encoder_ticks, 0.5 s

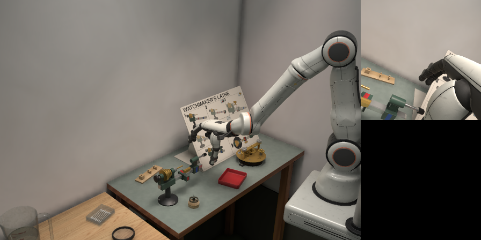R joints -13 6 139 56 -33 -15, 610 59 165, 36 -1 -93, 90 -28 35, 123, tips 22 -5 177, 33 138 178, 9 140 178, -14 57 94, -30 55 84. Torso joints 517. Camera -179 1292 978, 54 -73 -42, -81 -59 0
1902,2112,3634,2686,1675,1872,123,22,-5,177,33,138,178,9,140,178,-14,57,94,-30,55,84,517

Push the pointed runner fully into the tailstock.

1960,2109,3679,2303,1624,2029,121,22,-5,177,33,138,178,9,138,178,-14,57,93,-30,55,84,517
